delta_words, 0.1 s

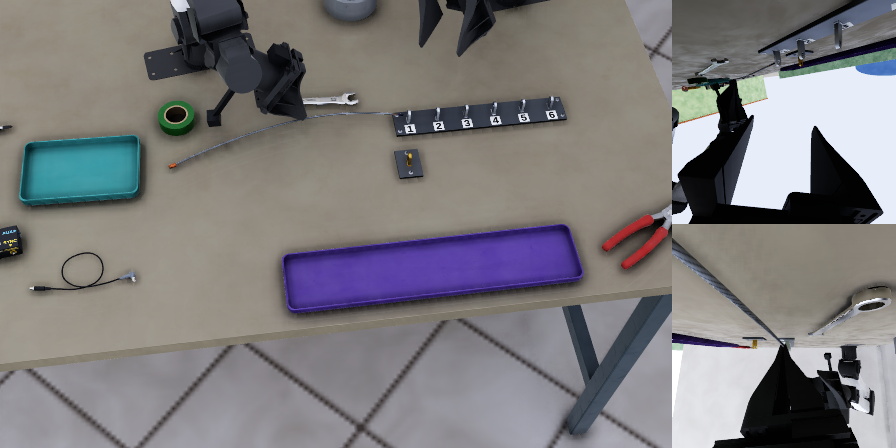R -46 1202 981, 80 60 4, -18 18 97, 1. L 192 1134 1078, -55 20 -81, 74 -34 -58, 75. Camera 1244, 1 84 54, 100 -1 0

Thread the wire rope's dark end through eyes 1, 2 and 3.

R right 0 tipaway 0 close 1 L right 0
